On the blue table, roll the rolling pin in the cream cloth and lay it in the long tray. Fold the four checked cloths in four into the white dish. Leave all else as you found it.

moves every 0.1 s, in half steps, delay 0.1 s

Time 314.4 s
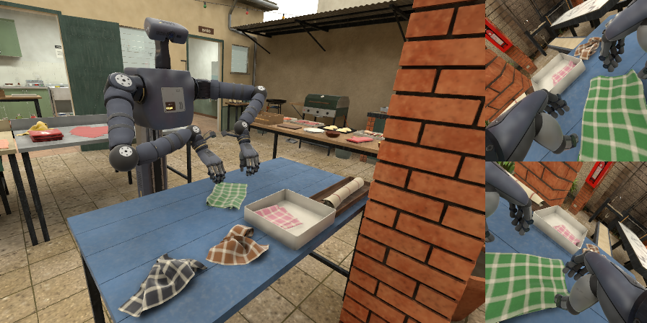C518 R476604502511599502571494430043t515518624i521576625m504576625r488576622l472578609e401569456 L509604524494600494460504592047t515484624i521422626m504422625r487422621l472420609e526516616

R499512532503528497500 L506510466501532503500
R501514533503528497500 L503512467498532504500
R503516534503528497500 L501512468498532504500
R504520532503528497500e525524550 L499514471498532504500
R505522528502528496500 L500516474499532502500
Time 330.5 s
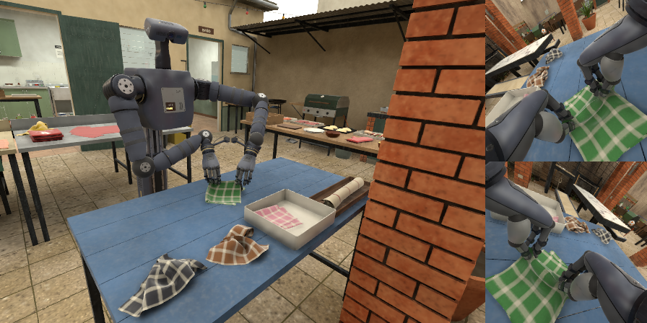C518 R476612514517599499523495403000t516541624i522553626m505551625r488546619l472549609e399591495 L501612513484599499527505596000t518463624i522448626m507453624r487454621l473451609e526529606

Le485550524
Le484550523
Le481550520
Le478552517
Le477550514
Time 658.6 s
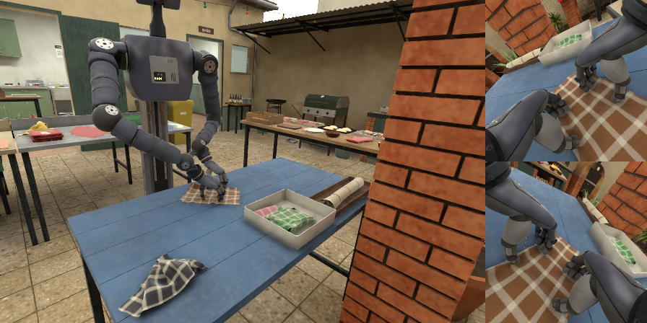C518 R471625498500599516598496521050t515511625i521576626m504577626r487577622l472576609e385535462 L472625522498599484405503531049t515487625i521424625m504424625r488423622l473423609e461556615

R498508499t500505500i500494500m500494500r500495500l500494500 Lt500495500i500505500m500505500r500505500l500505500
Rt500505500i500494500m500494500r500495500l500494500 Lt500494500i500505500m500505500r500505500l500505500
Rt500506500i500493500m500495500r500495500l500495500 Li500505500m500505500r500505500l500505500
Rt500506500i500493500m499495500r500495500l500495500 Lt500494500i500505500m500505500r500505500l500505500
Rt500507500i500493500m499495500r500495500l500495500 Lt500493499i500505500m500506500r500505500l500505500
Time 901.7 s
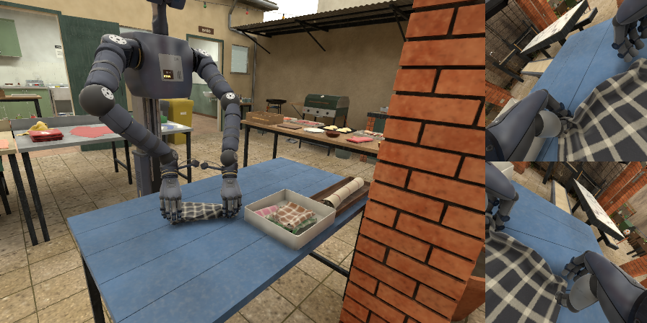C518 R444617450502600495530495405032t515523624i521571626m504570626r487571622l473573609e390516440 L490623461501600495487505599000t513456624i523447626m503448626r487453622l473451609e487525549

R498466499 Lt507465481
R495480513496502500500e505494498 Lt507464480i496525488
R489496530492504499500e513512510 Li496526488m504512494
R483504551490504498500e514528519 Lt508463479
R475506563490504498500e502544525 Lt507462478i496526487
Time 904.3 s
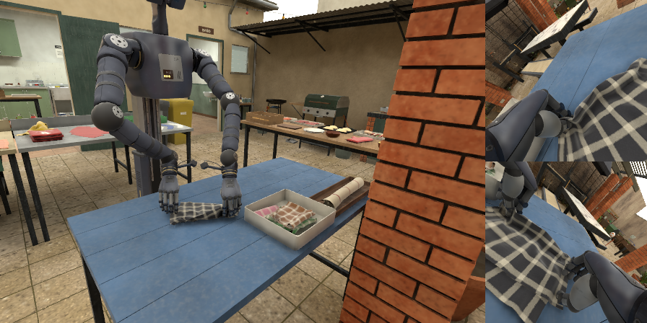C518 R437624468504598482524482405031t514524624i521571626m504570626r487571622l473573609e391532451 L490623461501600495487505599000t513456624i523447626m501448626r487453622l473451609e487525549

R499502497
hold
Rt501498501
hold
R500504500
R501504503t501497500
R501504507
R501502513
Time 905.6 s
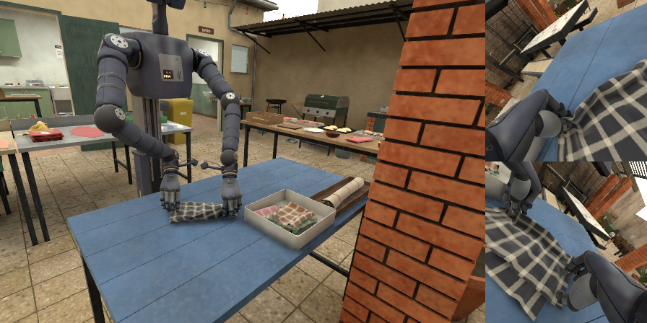C518 R437624473504598482524481405029t515526624i521571626m504570626r487571622l473573609e393534454 L490623461501600495487505599000t513456624i523447626m501448626r487453622l473451609e487525549

R500506520t501493501 L500500500
R501506518t501492501
R500506515t501491501
R499506513
R499506508t501490501
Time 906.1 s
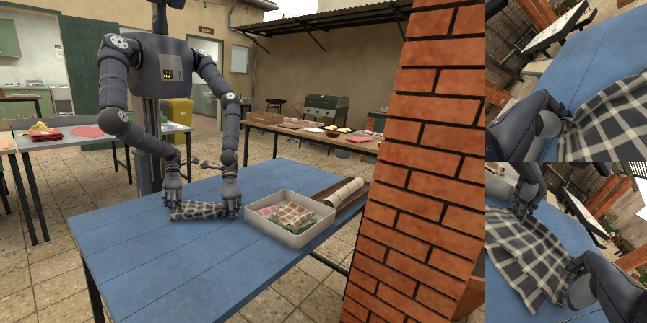C518 R438624477504598482524481405029t515526624i521571626m504570626r487571622l473573609e394536456 L490623461501600495487505599000t513456624i523447626m501448626r487453622l473451609e487525549

hold
hold
Rt500490502
Lt508461478
R497502501 L500500500t506474487i497516493m503506496r500494501l499495501
R497498503 L499500502t503500497i498498498m503492499r499487501l498486501
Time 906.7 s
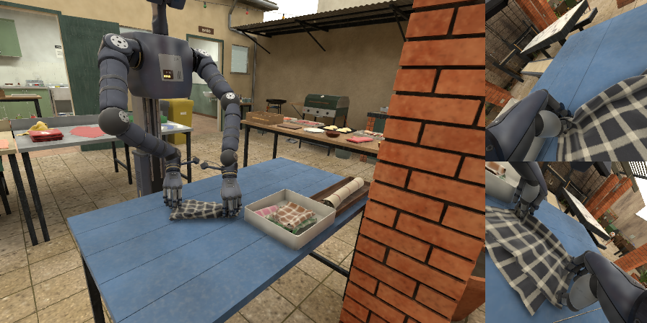C518 R438624477504598482524482405032t515523625i521571626m504570626r487571622l473573609e394536456 L490623461501600495487505599000t513455624i523447627m501448626r487452622l472450610e487525549

R499488502 L497498503t502519500i499486500m502484499r500479500l499481500e504508510
R499478502t500495500 L497496503t502524501i498482499m502486499e505510513
R500478500t500503499 Lt502522501i498484499m501488500r501491499l501493499e502508510
R500486500t500507499 Lt500508500i499493499m500495500r501495500l501494499
Rt500507499 L499500502t500501500i500499500r500497500
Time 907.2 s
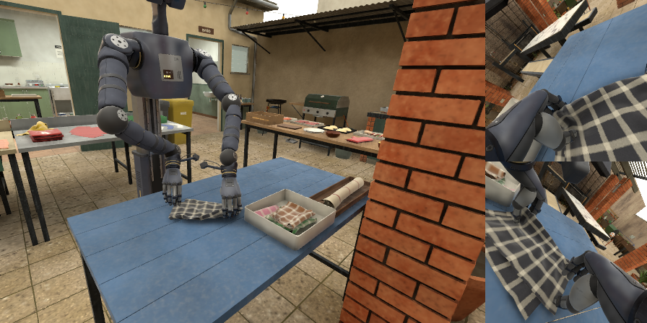C518 R438620478504598482524481405035t515520625i521571626m504570626r487571622l473573609e393535454 L489622462501600495487505599035t515478624i521428625m504429625r488430622l472429609e488526551

hold
Lt500499500
Lt500499500
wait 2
R501498503 L499494497
R505498504501498498500 L498486495e506502507
R509496508501496498500 L500476494e510502513
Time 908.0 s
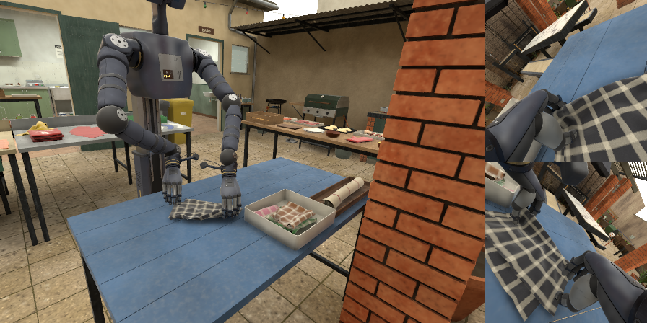C518 R438620478504598482524481405032t515523624i521571626m504570626r487571622l473573609e393534454 L489621462501600495487505599033t515477624i521429625m504429625r487429622l472427609e489526552

R515494511499494497500 L500468494e515500515
R520494515500494496500 L499462493e520496515
R521496518502492496500 L500460496500502500500e522492514
R521496518502492496500 L500472500500504500500e519490510
R519498517502492496500 L498488510499506502500e516492509
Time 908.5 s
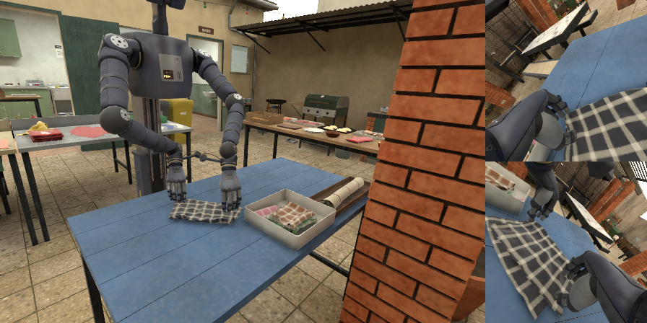C518 R443618481508598483530481406032t515523624i521571626m504570626r487571622l473573609e396535456 L489612460501600495487505599033t515477624i521429625m504429625r487429622l472427609e494525556

R519500517502494496500 L496500529501508503500
R519502517501494498500 L494504545501510503500
R517502516499494497500 L491506557501512503500
R516502513500494496500 L492508560500514504500
R511504511502494496500 L495510548500512504500
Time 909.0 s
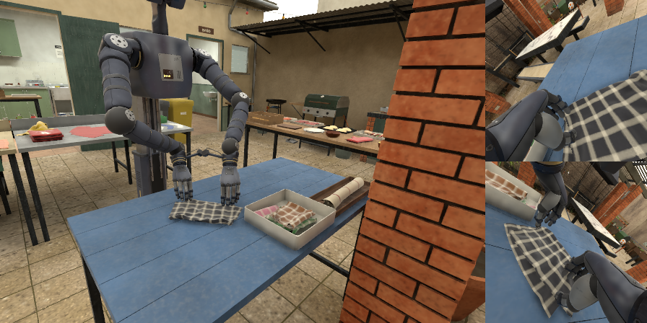C518 R448619486512598484535480408032t515523624i521571626m504570626r487571622l473573609e399536458 L488612471498600496497504600033t515477624i521429625m504429625r487429622l472427609e502525566

R506504507501494498500 L495512533501510503500
R502508501 L495520517502508501500
R500510500e506500502 L500530504
R500512500e506502502 L498534499
R500510500e503502503 L500532500
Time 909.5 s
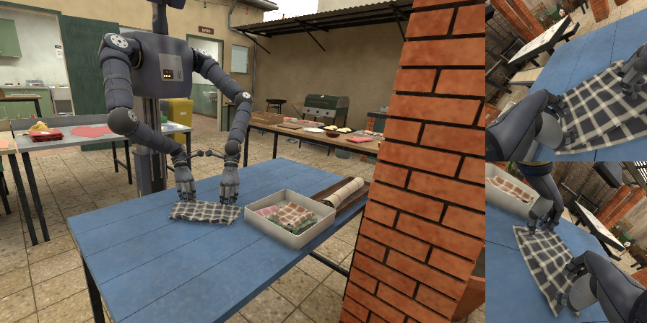C518 R450621487514598485537480409032t515523624i521571626m504570626r487571622l473573609e400536459 L487618477497600497503503600033t515477624i521429625m504429625r487429622l472427609e501525566

R499508502 L500524500
L500514500
R500502500
hold
hold
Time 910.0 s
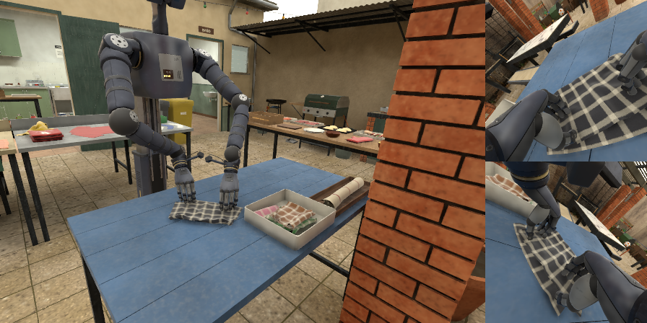C518 R450622487514598485537480409032t515523624i521571626m504570626r487571622l473573609e400537460 L487623477497600497503503600033t515477624i521429625m504429625r487429622l472427609e499527565

hold
R500502500 L500502500
R500508500 L500508500
R500512500 L500512500
R500510500 L500512500
R500508500 L500508500
R500506500 L500502500
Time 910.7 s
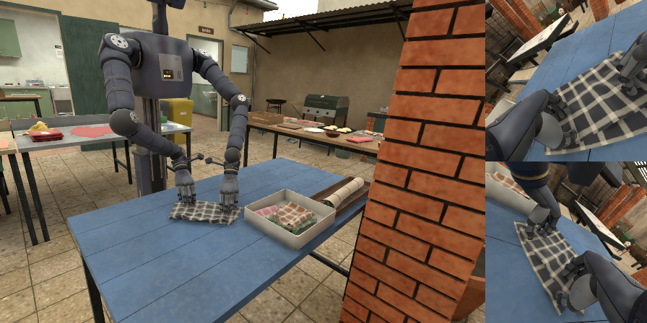C518 R450624487514598485537480409032t515523624i521571626m504570626r487571622l473573609e400537461 L487625477497600497503503600033t515477624i521429625m504429625r487429622l472427609e498527563

hold
R499504497
hold
R499502497500500500500
Rt500498501
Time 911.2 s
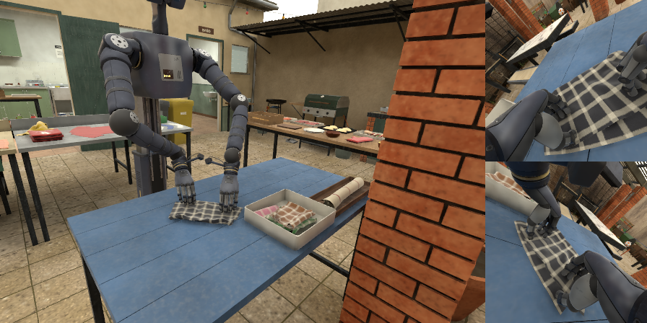C518 R450624487514598485537481409031t515524624i521571626m504570626r487571622l473573609e400537460 L487625477497600497503503600033t515477624i521429625m504429625r487429622l472427609e498527563

hold
Rt499498501
Rt499498500
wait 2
R497502497t499498500 L502504501
R495502496 L504504500
R493504495 L506502500t500500501
R492504494 L508502501
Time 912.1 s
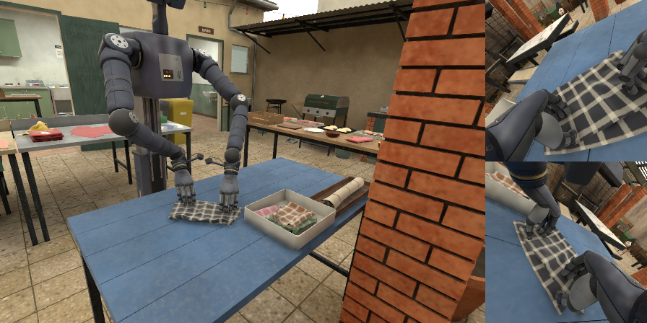C518 R449624487514598485537481409032t515523624i521571626m504570626r487571622l473573609e399537460 L487625477496600497503503600033t516477624i521429625m504429625r487429622l472427609e498527563

R490502493t498498500 L510504502
R490502493 L510504502
R492504492 L510504502
R492504492 L511504500t497502500
R490504493 L511502500t496502500
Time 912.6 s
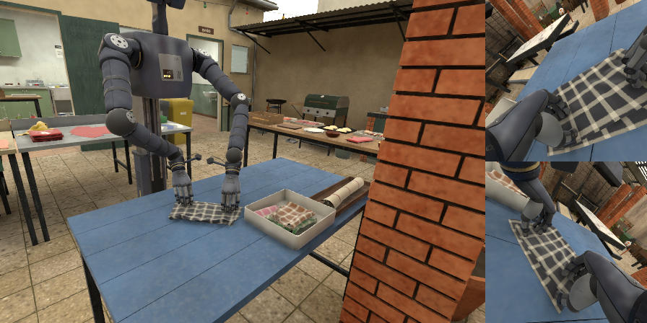C518 R447624485514598485537481409031t516524624i521571626m504570626r487571622l473573609e397537459 L489625477496600497503503600032t517476625i521429625m504429625r487429622l472427609e499525562

R490504493t497498501 L510502502
R490504493t496497501 L512504503
R491504496 Lt497502499
R491504496t495496501 L510502502
Rt494495500
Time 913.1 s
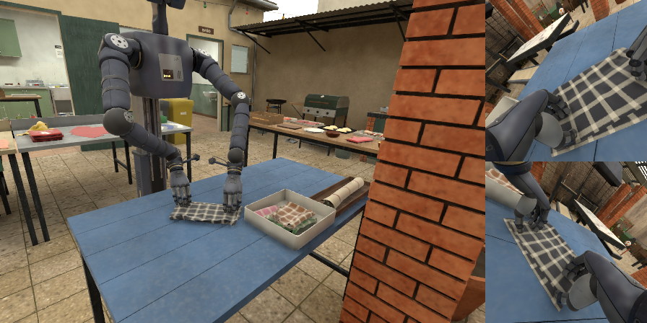C518 R445624484515598485537481409030t517525624i521571626m504570626r487571622l473573609e396537458 L491625477496600497503503600032t515476624i521429625m504429625r487429622l472427609e499524561

hold
Rt494495500 Lt500498500i500501500r500505500l500505500
Lt501493499i500503499m500502499
Lt501489498i500505499m500503499
R496504498t495494501 Ll500502500
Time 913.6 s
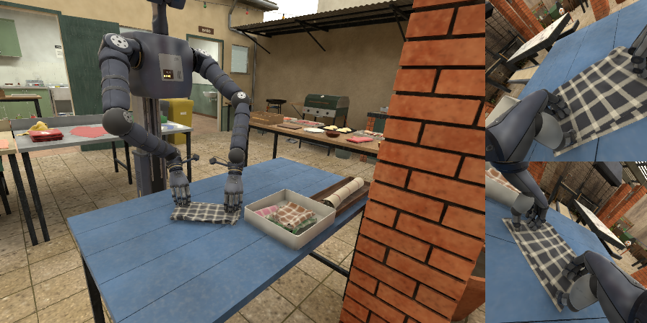C518 R445624484514598485537481409031t514524624i521571626m504570626r487571622l473573609e396536458 L491625477497600497503503600025t515471623i521432624m504431624r487434622l472431609e499524561

Lt500497500m500501500r500501500l500502500
Rt497494501 Lt500501501m500501501r500502500l500502500
Rt498494500 Lt500503501i500500501r500502500l500502500
Lr500502500l500502500
Rt499495500 Lm500501500r500502500l500503500
Rt499495500 Lt500502501r500502500
R498500499 L500496500
R498494499t500495501 L500490500r500501500
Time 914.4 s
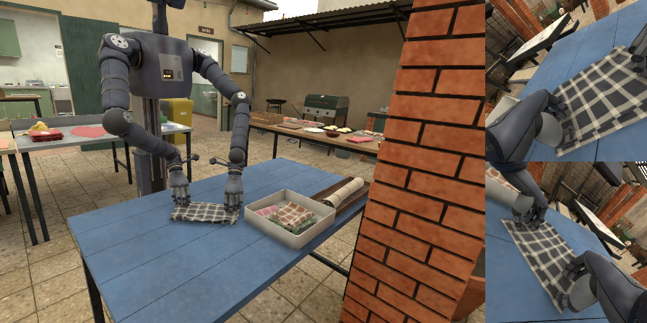C518 R445624484514598485537481409032t513523624i521571626m504570626r487571622l473573609e396536457 L491625477497600497503503600022t515471624i521434625m504433625r487438622l472436609e499524561

R500484500 L499484502t500503500i500498500m500499500r500498500l500498500
R500476500t501501500 L500476500t500505500i500495500m500496500r500491500l500491500
R500476500t502504500 L500476500l500491500
R500482500t502504500 L500480500
R500490500t501503500 L498488499
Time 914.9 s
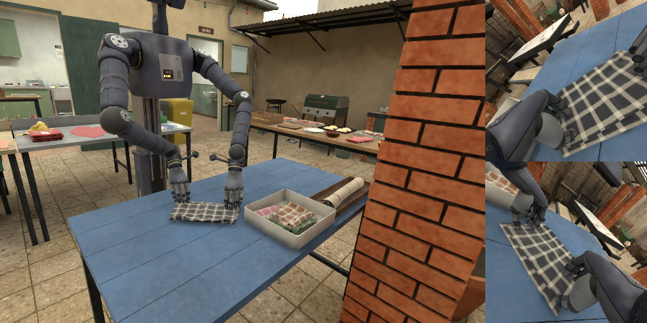C518 R445619484514598485537481409034t514521625i521571626m504570626r487571622l473573609e395535455 L491620477497600497503503600031t515476624i521430625m504430625r487430622l473428609e502523565

hold
hold
hold
hold
R502500494500498500500t500495500i500505500m500506500r500505500l500505500 L499500502499498502500t500507500i500494500m500494500r500494500l500493500
R504498486502494501500t500488500i500512500m500512500r500512500l500510500 L497500503499496502500t500512500i500488500m500488500r500488500l500489500
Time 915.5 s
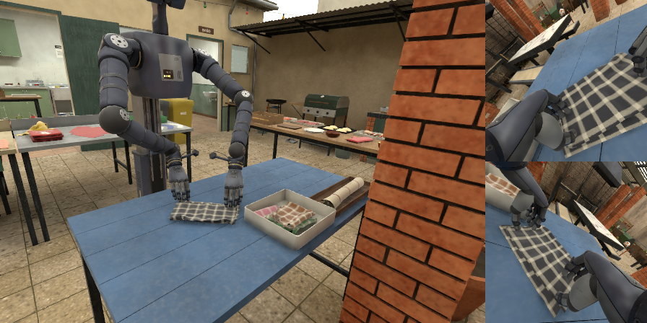C518 R445619483514598485539481410038t515520625i521574626m504574626r487574622l472576609e395534455 L491619477496600496502504600039t515480624i521426625m504426625r487426622l473423609e503523565

R505496474502490501500e498476475 L493498506499492502500t500511500
R507494464502486501500l500506500e496466468 L492496508499486502500l500495500
R511494453504478502500l500504500 L492494508497480501500l500498500
R515494443506474502500l500502500 L490492509497478501500
R516494442507472503500e468454458 L489494511497476503500
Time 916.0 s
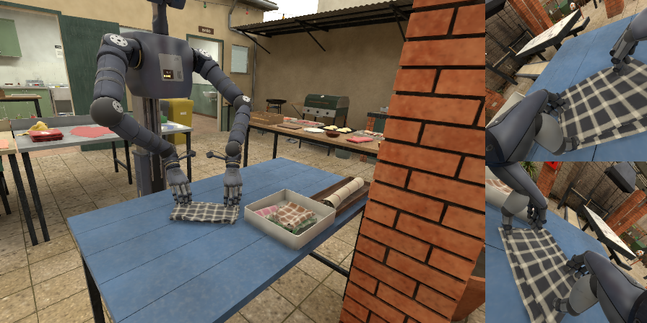C518 R447617472515598491553484417056t515511625i521582626m504582626r487583622l472585609e392524446 L489617479495600495488505599056t515489624i521418625m504418625r487417622l473415609e501531574

R514494445507472503500e460460466 L488494508497476503500
R517492451506472502500 L490496509498476504500
R517494455506472502500 L488494508497476503500
R516496461506472502500 L488496508497476501500
R517496466506474502500 L486498507499476502500
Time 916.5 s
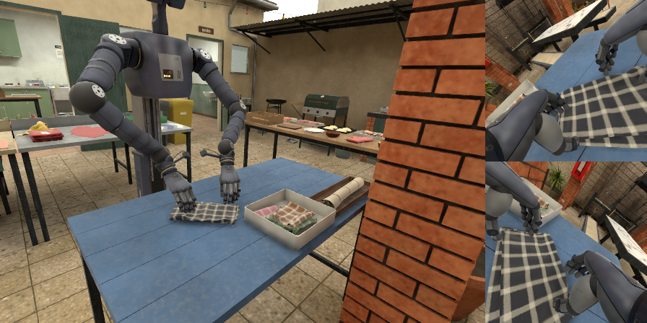C518 R452616459513599500574491433056t515511625i521582626m504582626r487583622l472585609e385514438 L486616481494599491465507594057t515489624i521418625m504417625r487417622l473415609e495540582

R518498473506474502500e481484490 L485500505498476504500
R516500477504472500500e483490493 L485500505497474503500
R516500483503472499500 L483500504497474501500
R519498486502472501500 L481500503499474502500e472520499
R519500491502472501500 L480500500499474502500
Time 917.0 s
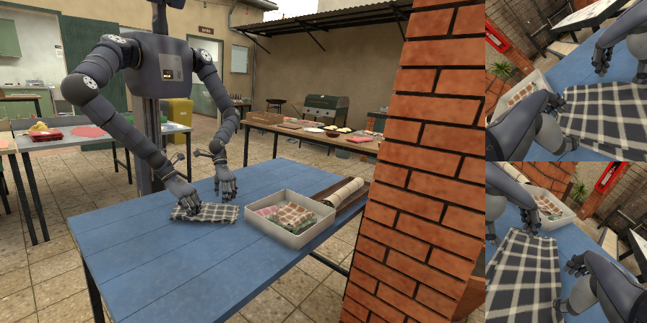C518 R456616454511599507589494455056t515511625i521582626m504582626r487583622l472585609e383510436 L482616482494599487443507582057t515489624i521418625m504417625r487417622l473415609e486547585

R519500491503472499500 L479500498499476502500
R518500493503472499500 L476502496501476503500
R518500494502472501500 L476502496501474503500
R519502497502472501500 L478502495499474502500
R516502498502472501500 L479502493499474502500
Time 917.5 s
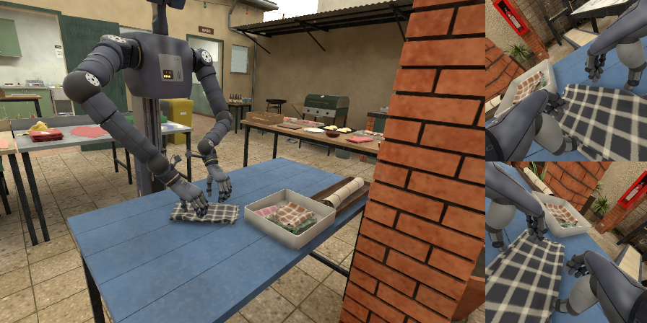C518 R462616452508599512598495483056t515511625i521582626m504582626r487583622l472585609e385509436 L475616481495599485423506564057t515489624i521418625m504417625r487417622l473415609e476552582

R515502500504472502500 L482502492499472502500
R517504501502472501500 L482504490500472500500
R516506503502472501500 L482506490500472500500e467502471
R514506504502474501500 L482508490499474502500e476496468
R511506505502478501500 L487506490499478502500e485494470
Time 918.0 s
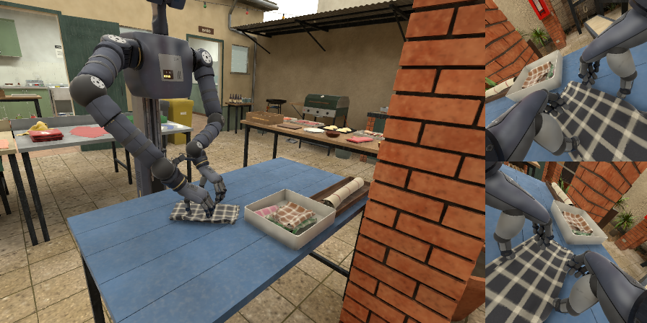C518 R466617452503599515600496507056t515511625i521582626m504582626r487583622l472585609e388512438 L471617479497599484410505543057t515489624i521418625m504417625r487417622l473415609e466553575

R511504505500482500500 L491504492500482500500e488494473
R507502503500488500500 L493502495500488500500e495494481
R504502502500492500500 L496502498500492500500e501494487
hold
L500500500
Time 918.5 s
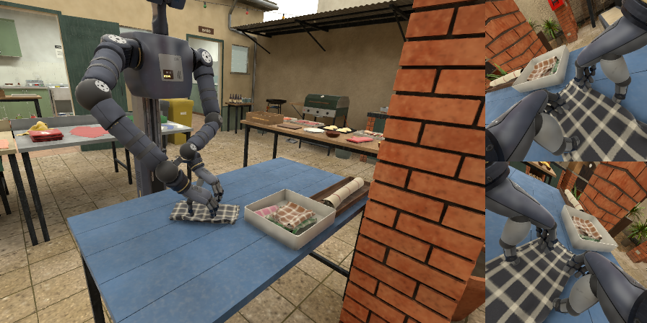C518 R467618453501599516598496518056t515511625i521582626m504582626r487583622l472585609e390514439 L469618477499599484406505533057t515489624i521418625m504417625r487417622l473415609e465552570

hold
hold
R501504503 L499504502
R500510504501498498500 L498510504500498500500e506496496
R501516509 L497516507e507496494
R501520509500496500500 L497520507500496500500e504496495
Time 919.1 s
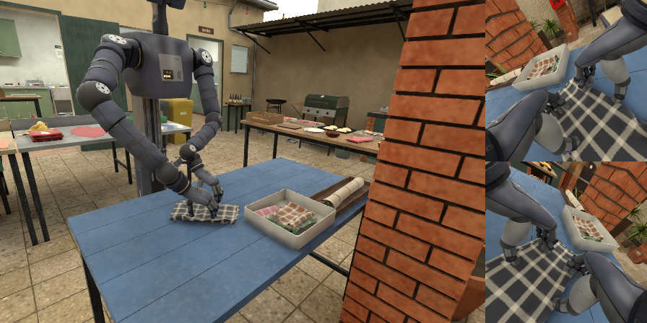C518 R467620454502599516598495519056t515511625i521582626m504582626r487583622l472585609e390516440 L469620478499599484406505533057t515489624i521418625m504417625r487417622l473415609e466551570

R501516507 L497518507e502496494
R502512505500498500500 L498512504498498499500e504496495
hold
R499502502 L499502502
hold
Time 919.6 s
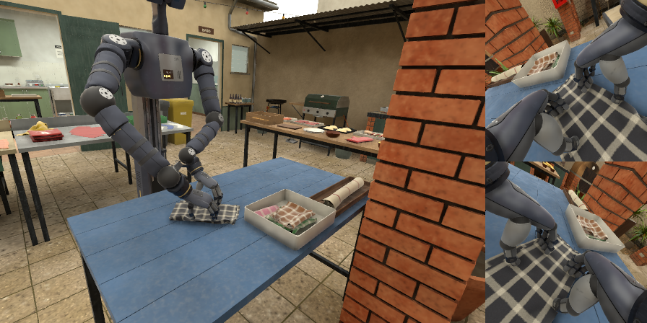C518 R467623455501599516598495521056t515511625i521582626m504582626r487583622l472585609e391519442 L469623479500599483405505531057t515489624i521418625m504417625r487417622l473415609e466550569

hold
hold
R500506500 L500506500
R500512500 L500512500
R499516502 L500512500
R499512502 L501512498
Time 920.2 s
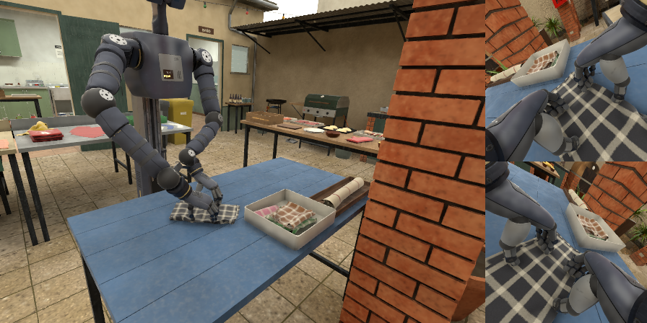C518 R467625455501599516598495521056t515510625i521582626m504582626r487583622l472585609e391521443 L468625479500598483405505531056t515489624i521418625m504417625r487417622l473415609e466550568

R499510502t500501500 L500510500
R500508500 L502508501t501500501
R500506500t501501500 L502506501
Lt501501501
hold
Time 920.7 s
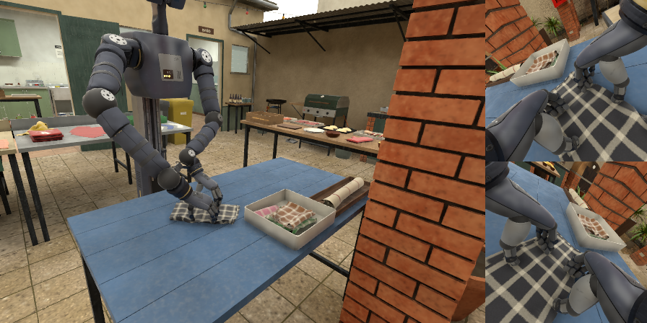C518 R468625455501599516598496521057t515510624i521582626m504582625r487583622l472585609e392520443 L468625479499599483405504531056t515488625i521418625m504417625r487417622l473415609e466550568

Rt500502500m500501500
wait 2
Rt500506500i500495500m500495500r500495500l500496500 Lt500496500i500505500m500505500r500505500l500506500
Rt500505500
R499508502t500505500i500495500m500495500r500495500l500496500 Li500505500m500505500r500505500l500505500
Rt500505500i500494500m500495500r500495500l500496500 Lt500496500i500505500m500505500r500505500l500505500
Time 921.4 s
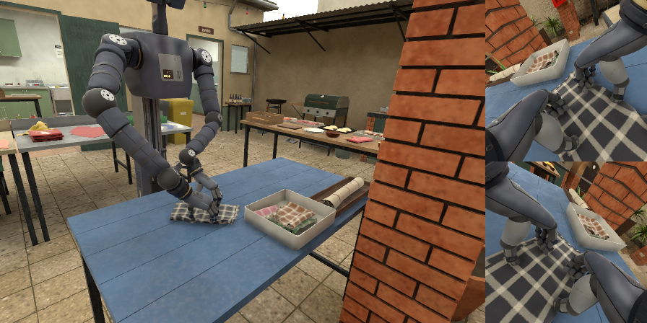C518 R467625455501599516598496521050t515512624i521577626m504578626r487578622l472580610e391521443 L468625479499599483405504531050t515487625i521422625m504422625r487422622l473421609e466550568

R500506500i500494500m500495500r500495500 Lt500496500i500505500m500505500r500505500l500505500
Rt500505500i500494500m500495500r500495500l500496500 Lt500495500i500505500m500505500r500505500l500505500
Rt500505500i500494500m500495500r500495500l500496500 L504506500i500505500m500505500r500506500l500505500
R500508500t500505500i500494500m500495500r500495500l500496500 Lt501494500i500505500m500505500r500506500l500505500
Rt500505500i500494500m500495500r500495500l500496500 Lt501494500i500505500m500505500r500506500l500505500
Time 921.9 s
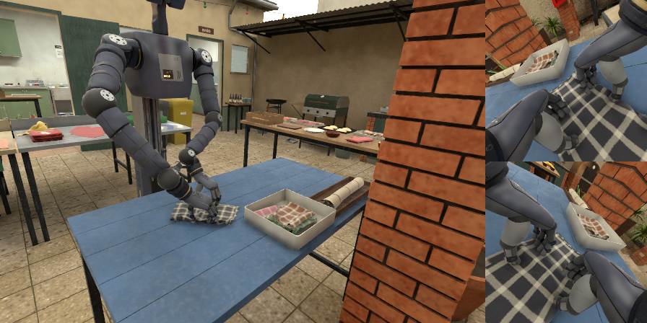C518 R467625455501599516598496521039t516515624i521568626m504571625r487570622l472574610e391521443 L468625479499599483405504531040t515485625i521430625m504430625r487431622l473429609e466550568

Rt499506500i500494500m500495500r500494500l500495500 Lt500494500i500505500m500505500r500506500l500505500
R501506503t499506500i500494500m500495500r500494500l500495500 Lt500493500i500505500m500505500r500506500l500505500
Rt499506500i500493500m500495500r500494500l500495500 Lt500493500i500505500m500505500r500506500l500505500
Rt500507500i500493500m500495500r500494500l500495500 Lt500493500i500505500m500505500r500506500l500505500
R500506500t500507500i500493500m500495500r500494500l500494500 Lt500492499i500505500m500505500r500506500l500505500
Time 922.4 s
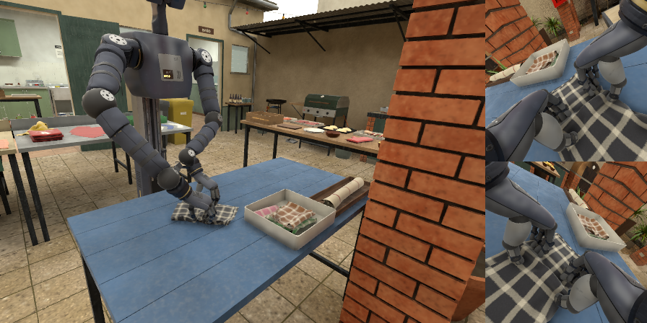C518 R467625455501599516598496521026t516520625i521559626m504564625r487562622l472567610e391521443 L468625479499598483405505531027t515479625i521438625m504437625r487439622l473436609e466550568

Rt499507500i500493500m500495500r500494500l500494500 Lt499492499i500505500m500505500r500506500l500505500
Rt499507500i500493499m500495500r500494500l500494500 L502508501t499493500i500505500m500505500r500506500l500505500
Rt499508499i500493498m500495500r500494500l500494500 Lt499494500i500505500m500505500r500506500l500505500
R498508499t499508499m500495500r500494499l501494500 Lt500494500i500505500m500505500r500506500l500505500
Rt499508499i500497499m500495500r500494499l501494500 Lt500493500i500506500m500505500r500506499l500505500
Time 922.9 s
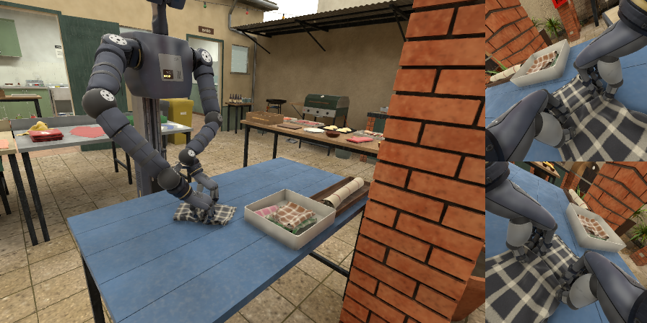C518 R468625455501599516598495521009t515528625i521548625m504557626r487553622l472558610e391521443 L468625479500598483405505531010t515470625i521445626m504445625r487448622l473444609e465550568

Rt500507500m499500500r500495500l500494500 L501506503t500493500i500506499m500505500l500505500
Rt500504499i499500500m500499499l500494499 Lt500492499i500507498m500505500l500504500
Rt501519494i499493497m500494498 L502508501t500491499m500505499
Rt503533487i498484493m501489496 Lt500489497m500503499
R499506497t505542479i497478489m501487494 Lt502473490i498513495m501507497
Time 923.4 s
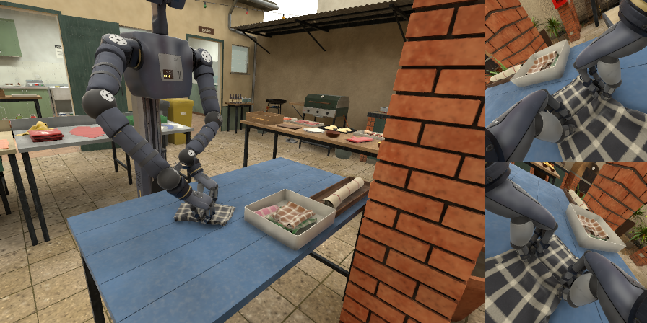C518 R468625455502599516598495521004t515533625i521549625m504555625r487547622l472549609e391521443 L468625479500598482405505531001t516466626i522450626m503450626r487453621l473451609e465550568

Lt504460480i497521490m502511494
R499508497t505541479i497477488m500488495 L499508502t505457476i496524488m502512493
L499508502t505457476m499513493
Rt506541479
Rt506542478m500488494
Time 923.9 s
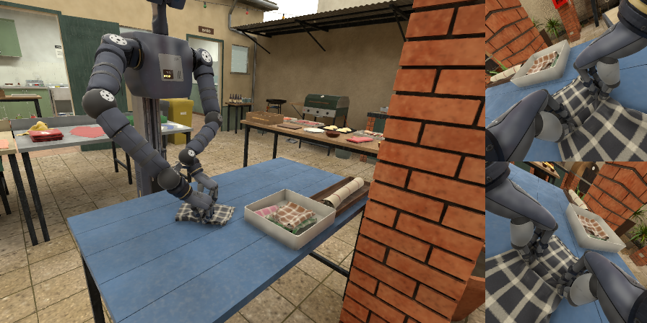C518 R468625455502599516598495521001t515534624i521549625m505552625r487547622l472549609e391521443 L469624479500598482405506531000t516464625i521450626m505449626r487453621l473451609e465550568

hold
hold
hold
L500506500
R498508495
L500508500
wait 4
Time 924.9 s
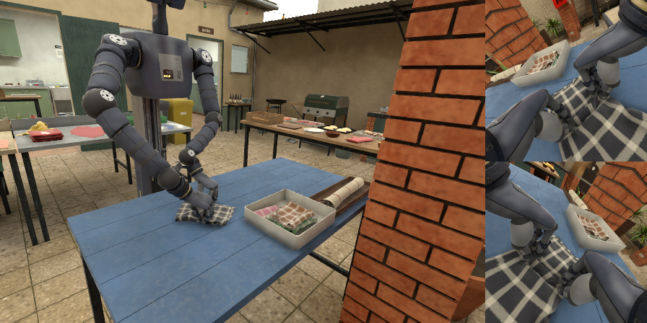C518 R468625456502599516598495521001t515534625i521549625m502551625r487547622l472549609e391521443 L468624479500598482405505531000t516464625i522450626m508449626r487453621l473451609e465550568

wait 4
L500506500
hold
hold
L500508500
hold
hold
hold
R497504497 L500504500
R497498497 L500498500e512496498
R500488496 L500488500e524490495
R500476496 L500476500e530486495
R501462498 L501462503e533486494
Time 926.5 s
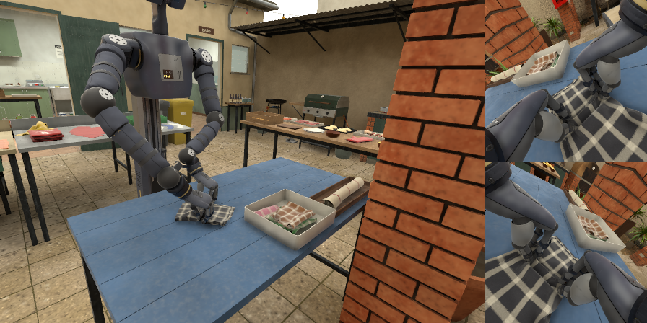C518 R467622455501599516598495521001t515535624i521550625m501551625r487547622l472549609e390518441 L468622479500598483405505531000t516464625i522450626m508449626r487453621l473451609e470549567

R500454500 L500456504e530488502
R500452500 L499454502e523492503
R498452499 L500452500
R498452499 L500452500
R500452500 L500452500
